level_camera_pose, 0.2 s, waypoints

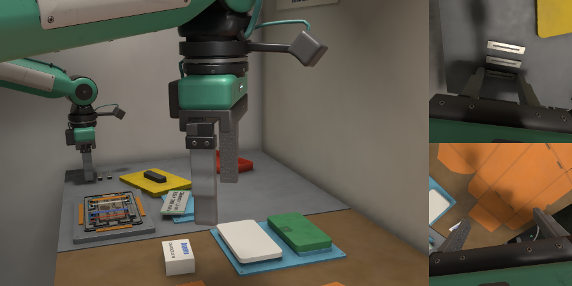R 0 159 443, 0 100 0, -21 0 -98, 110. L -329 337 1093, 1 100 0, 28 0 -96, 55. Base. Camera 353, -1 24 97, 100 3 0
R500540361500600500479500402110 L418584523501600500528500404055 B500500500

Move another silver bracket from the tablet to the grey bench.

L418584523501600500528500404040
